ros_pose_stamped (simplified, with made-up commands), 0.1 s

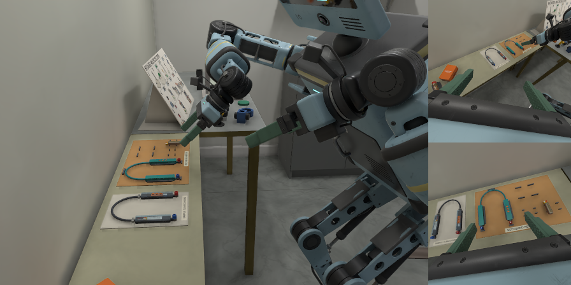R 549 -158 107, 69 -13 -71, -19 -98 0, 104. L 463 265 269, 50 -64 -59, -83 -55 -10, 110. Base. Camera 704 786 504, -23 -88 -41, -97 25 -1
right_pose: {position: {x: 0.5489, y: -0.1578, z: 0.1069}, orientation: {x: 0.921, y: -0.090, z: 0.377, w: 0.034}}
right_gripper: {position: 0.1043}
left_pose: {position: {x: 0.4631, y: 0.2648, z: 0.2694}, orientation: {x: 0.773, y: -0.441, z: 0.420, w: 0.175}}
left_gripper: {position: 0.1100}
base: {forward: 0.0000, left: 0.0000, turn_left: 0.000}

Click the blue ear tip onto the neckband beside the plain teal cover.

right_pose: {position: {x: 0.5348, y: -0.1845, z: 0.1289}, orientation: {x: 0.921, y: -0.091, z: 0.376, w: 0.036}}
right_gripper: {position: 0.1100}
left_pose: {position: {x: 0.4631, y: 0.2648, z: 0.2694}, orientation: {x: 0.774, y: -0.441, z: 0.420, w: 0.175}}
